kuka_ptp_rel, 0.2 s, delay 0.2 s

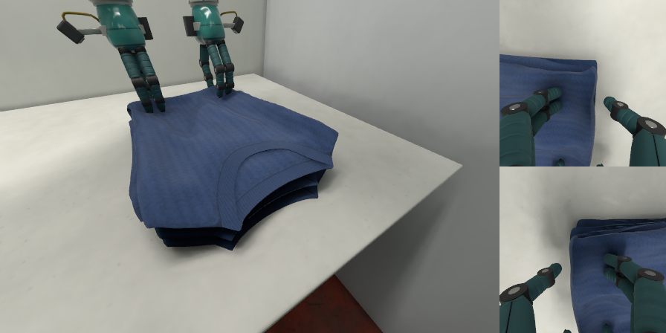R joints 98 24 -76 32 92 -88 -164, 633 -124 874, -7 -2 -100, -98 -20 7, 61, tips 0 -40 145, 12 38 147, -12 39 147. L joints 105 19 -94 39 -70 80 50, 601 27 873, -6 -2 -100, 98 19 -7, 62, tips 0 40 146, 12 -39 147, -12 -38 147. Torso joints 457. Base. Head -22 42. Camera 184 -31 1009, 69 -28 -67, -38 -93 0

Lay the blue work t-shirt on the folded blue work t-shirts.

R: PTP_REL {A1 0.12, A2 -0.34, A3 0.20, A4 -0.97, A5 -0.12, A6 0.54, A7 -0.62}
R: GRIP(59.8)
R: SET_middle({middle_x 0.0, middle_y -1.6, middle_z 0.3})
L: PTP_REL {A1 -0.10, A2 -0.26, A3 0.07, A4 -0.95, A5 -0.08, A6 -0.23, A7 -0.64}
L: GRIP(60.3)
L: SET_index({index_x 0.0, index_y 0.9, index_z 0.0})
